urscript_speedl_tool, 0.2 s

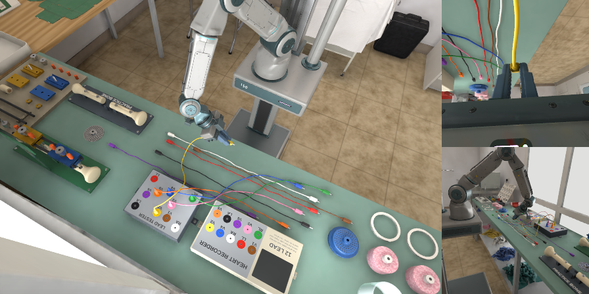R 63 835 527, 62 77 -15, 23 0 97, 12. Base. Camera 958, 4 86 51, 100 -5 0

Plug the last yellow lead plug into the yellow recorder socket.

speedl(in_tool([-0.066, -0.172, -0.064, -0.29, 0.84, -0.42]), a=5)
rq_move(255)
set_base([0.000, 0.000, 0.00])
